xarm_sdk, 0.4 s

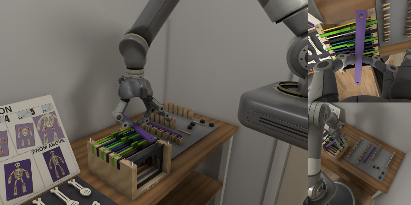R 466 269 183, -1 0 -100, -14 -99 0, 14, tips 0 -21 158, 30 126 156, 0 16 160, -30 123 158. Base. Camera -159 740 559, 70 -62 -35, -65 -76 4
arm.set_servo_cartesian([466.4, 269.3, 182.7, 179.7, 0.4, -8.3])
arm.set_gripper_position(79)
arm.move_thumb(0.0, -21.1, 158.1)
arm.move_index(30.3, 126.0, 155.7)
arm.move_middle(0.0, 16.3, 159.9)
arm.move_ring(-30.3, 123.0, 158.0)
base.move(0.0, 0.0, 0.0)

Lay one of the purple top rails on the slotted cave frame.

arm.set_servo_cartesian([463.7, 352.1, 172.2, 179.9, 0.2, 6.9])
arm.set_gripper_position(3)
arm.move_thumb(0.0, -5.0, 149.2)
arm.move_index(30.3, 126.3, 155.4)
arm.move_middle(0.0, -8.9, 144.2)
arm.move_ring(-30.3, 122.9, 158.1)
base.move(-0.1, 0.0, 0.0)
